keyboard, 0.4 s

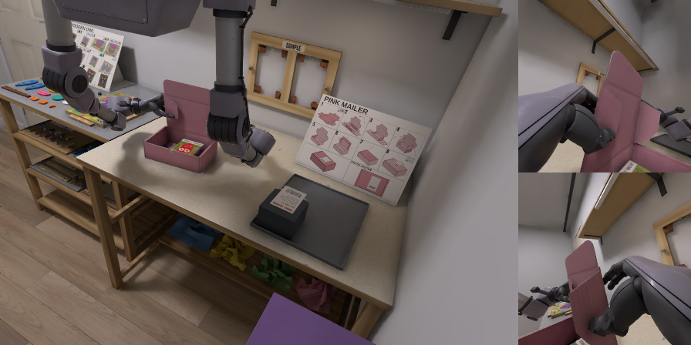R -111 517 1064, -89 38 24, -6 -62 78, 61, tips 15 9 124, 24 84 125, 5 84 125, -11 40 66, -27 38 60. L -271 532 1126, 86 38 -34, -51 63 -59, 5, tips 17 -34 123, 22 -59 123, 5 -47 125, -12 -43 56, -28 -40 51. Base. Camera 676, 7 56 82, 99 -12 0

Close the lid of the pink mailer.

R> a11 f1 w3 x12 thumb 0 6 0 index 0 -4 0 middle 0 -5 0 L> x5
